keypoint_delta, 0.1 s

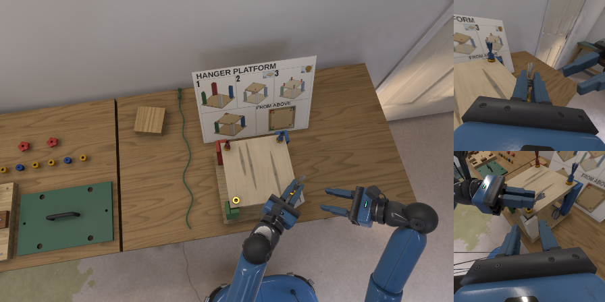R 286 851 150, -77 56 30, 36 0 93, 40. L 201 864 193, 57 18 80, 82 0 -58, 14. Base. Camera 1940, -1 94 33, 100 1 0

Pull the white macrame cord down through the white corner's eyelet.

R500500500 L500500500496501503504501498
